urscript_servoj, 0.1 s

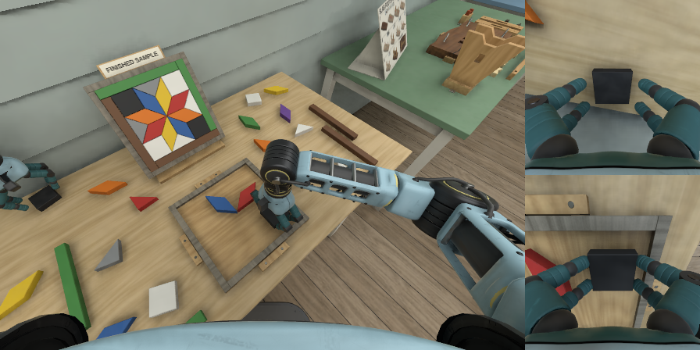R joints 55 25 -77 109 -121 97 37, 376 -32 25, 0 0 -100, -76 -65 0, 52, tips 19 -34 118, 19 34 119, -19 34 119, -19 -34 119. L joints 50 72 -55 52 -97 80 121, 432 633 35, 0 0 -100, -81 59 0, 65, tips 19 40 125, 19 -41 124, -19 -41 124, -19 41 124. Torso joints 698. Base. Head 0 55. Camera 126 2 567, 57 0 -82, 0 -100 0
servoj([0.9640, 0.4295, -1.3378, 1.8944, -2.1035, 1.6983, 0.6523]) # right
rq_move(136) # right
set_thumb([0.019, -0.034, 0.118]) # right
set_index([0.019, 0.034, 0.119]) # right
set_middle([-0.019, 0.034, 0.119]) # right
set_ring([-0.019, -0.034, 0.119]) # right
servoj([0.8802, 1.2533, -0.9573, 0.9105, -1.7008, 1.4009, 2.1182]) # left
rq_move(106) # left
set_thumb([0.019, 0.040, 0.125]) # left
set_index([0.019, -0.041, 0.124]) # left
set_middle([-0.019, -0.041, 0.124]) # left
set_ring([-0.019, 0.041, 0.124]) # left
set_torso([0.698])
set_base([0.000, 0.000, 0.0000])
set_head([0.0002, 0.9596])

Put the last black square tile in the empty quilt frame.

servoj([0.9545, 0.4306, -1.3482, 1.8843, -2.1170, 1.6811, 0.6471]) # right
rq_move(169) # right
set_thumb([0.019, -0.027, 0.117]) # right
set_index([0.019, 0.023, 0.117]) # right
set_middle([-0.019, 0.024, 0.116]) # right
set_ring([-0.019, -0.024, 0.116]) # right
servoj([0.8766, 1.2505, -0.9582, 0.9095, -1.6997, 1.3960, 2.1191]) # left
rq_move(107) # left
set_base([0.000, 0.000, -0.0003])
